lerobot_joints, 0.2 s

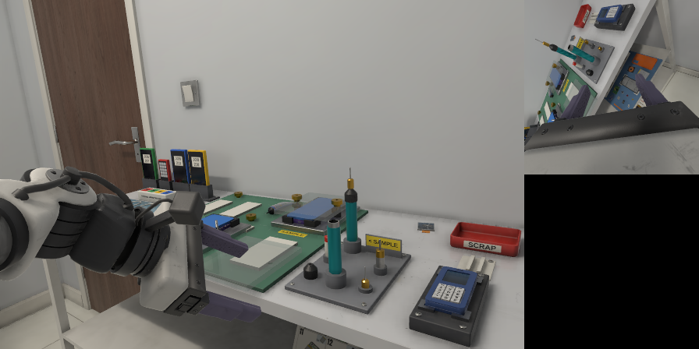R joints 108 88 -100 133 29 -59 -71, 657 -322 954, 71 -42 -57, -70 -54 -47, 81. Torso joints 661. Base. Camera 310 -552 1169, 86 47 -21, 47 -88 -8
{"j1.pos": 108.0, "j2.pos": 87.7, "j3.pos": -99.9, "j4.pos": 133.1, "j5.pos": 28.9, "j6.pos": -59.4, "j7.pos": -70.8, "grip.pos": 74, "t1.pos": 661.4, "forward.pos": 0.0, "left.pos": 0.0, "turn_left.pos": 0.0}

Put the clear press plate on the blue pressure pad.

{"j1.pos": 107.3, "j2.pos": 85.1, "j3.pos": -103.2, "j4.pos": 131.9, "j5.pos": 14.2, "j6.pos": -55.6, "j7.pos": -53.2, "grip.pos": 74, "t1.pos": 660.2, "forward.pos": 0.0, "left.pos": 0.1, "turn_left.pos": 0.0}
